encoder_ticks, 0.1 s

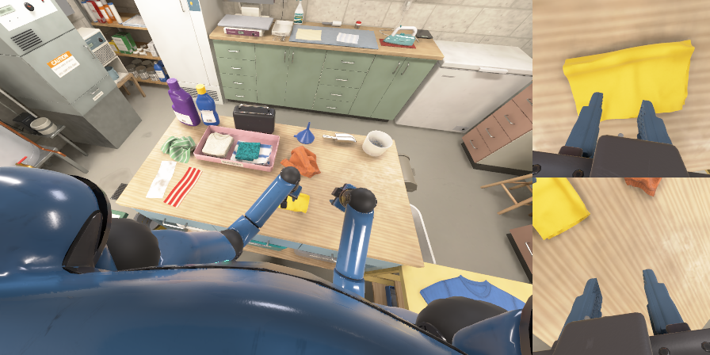R joints -1 -6 128 1 -93 -66, 477 -206 181, 49 2 -87, 81 -39 44, 48. L joints -29 13 89 0 -94 11, 492 -16 71, 14 -8 -99, -31 -95 3, 41. Torso joints 839. Base. Camera 98 14 850, 52 11 -85, 21 -98 0
2035,1980,3505,2054,992,1299,48,1714,2198,3066,2048,983,2177,41,839,0,0,2048

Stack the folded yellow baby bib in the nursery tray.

2035,2001,3505,2049,958,1315,50,1704,2231,3002,2045,974,2270,44,839,0,0,2048
